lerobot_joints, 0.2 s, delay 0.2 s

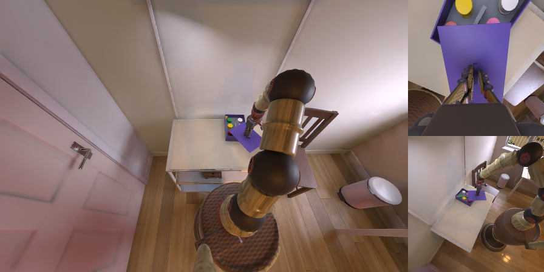R joints 41 18 36 89 0 36 -51, 454 -364 124, 0 0 -100, 18 -98 0, 12. Torso joints 230. Base. Camera 43 159 951, 52 -22 -83, -38 -92 0
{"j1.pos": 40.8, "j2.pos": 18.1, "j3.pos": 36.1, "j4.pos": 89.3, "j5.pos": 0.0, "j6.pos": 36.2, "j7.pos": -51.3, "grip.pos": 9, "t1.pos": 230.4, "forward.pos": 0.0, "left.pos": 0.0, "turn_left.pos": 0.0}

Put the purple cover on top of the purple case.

{"j1.pos": 38.0, "j2.pos": 22.4, "j3.pos": 34.3, "j4.pos": 84.3, "j5.pos": 0.0, "j6.pos": 38.6, "j7.pos": -30.7, "grip.pos": 0, "t1.pos": 230.4, "forward.pos": 0.2, "left.pos": 0.0, "turn_left.pos": 0.0}
